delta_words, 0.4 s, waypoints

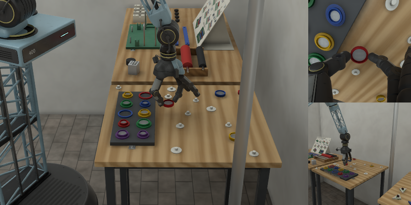R 54 865 1577, 1 100 0, 87 -1 49, 40, tips 0 -33 176, 30 114 166, 0 30 178, -30 116 164. Camera 934, 0 49 87, 100 0 0

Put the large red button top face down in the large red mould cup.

R left 72 up 1 away 97 tipaway 0 close 15t500503499i500505496m500495499r500500500
